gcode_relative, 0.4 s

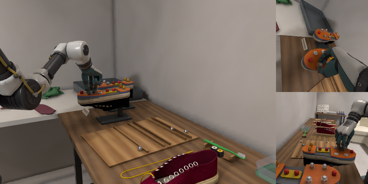R 574 -248 169, 0 0 -100, 100 -9 0, 17, tips 15 31 124, 24 63 125, 6 64 125, -10 40 65, -21 40 59. Base. Camera -403 -687 418, 95 20 -24, 21 -98 -1

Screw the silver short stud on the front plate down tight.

G91 G1 X0.4 Y0.3 Z1.2 A0.0 B0.0 C29.7 S20.7
M100 (thumb) -0.3 -5.5 1.4
M100 (index) 0.0 1.3 0.5
